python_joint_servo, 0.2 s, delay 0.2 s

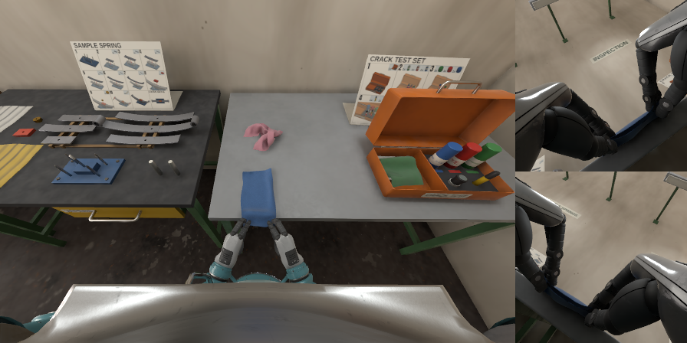R joints -5 25 -62 88 -128 -59 139, 316 -45 831, 85 36 -39, 38 11 92, 0, tips 14 37 125, 20 49 125, 3 47 126. L joints 6 27 -78 87 -114 -69 132, 317 38 830, 85 -35 -39, -38 10 -92, 0, tips 15 -39 126, 21 -50 126, 5 -49 126. Torso joints 352. Base. Head 0 54. Camera 126 0 1398, 58 0 -81, 0 -100 0
right.servo_j([-0.093, 0.437, -1.081, 1.537, -2.240, -1.038, 2.433])
right.gripper.move(0.000)
right.move_thumb(0.014, 0.037, 0.125)
right.move_index(0.020, 0.049, 0.125)
right.move_middle(0.003, 0.047, 0.126)
left.servo_j([0.100, 0.474, -1.368, 1.521, -1.997, -1.202, 2.307])
left.gripper.move(0.000)
left.move_thumb(0.015, -0.039, 0.126)
left.move_index(0.021, -0.050, 0.126)
left.move_middle(0.005, -0.049, 0.126)
torso.move(0.352)
base.move(0.000, 0.000, 0.000)
head.move(0.001, 0.948)

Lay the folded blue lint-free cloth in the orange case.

right.servo_j([-0.124, 0.457, -1.034, 1.639, -2.193, -0.942, 2.383])
right.move_thumb(0.017, 0.062, 0.116)
right.move_index(0.019, 0.033, 0.119)
right.move_middle(0.005, 0.040, 0.122)
left.servo_j([0.093, 0.510, -1.345, 1.625, -1.935, -1.137, 2.250])
left.move_thumb(0.017, -0.064, 0.116)
left.move_index(0.020, -0.036, 0.119)
left.move_middle(0.005, -0.039, 0.121)
